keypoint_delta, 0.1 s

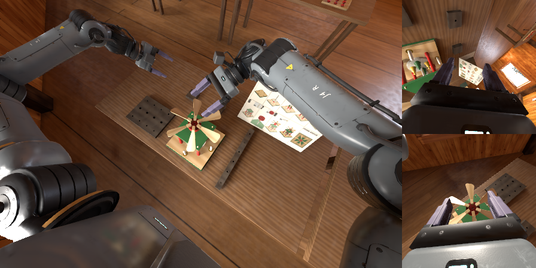R -1 394 269, -75 58 -33, -41 -2 91, 83. L -161 470 519, 68 71 18, 47 -61 64, 67. Base. Head 35 69. Camera 772, 0 93 36, 100 0 0

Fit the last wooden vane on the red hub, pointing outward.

R509485506506499487495500508 L500500500512484517486517483 B500500500 E500500
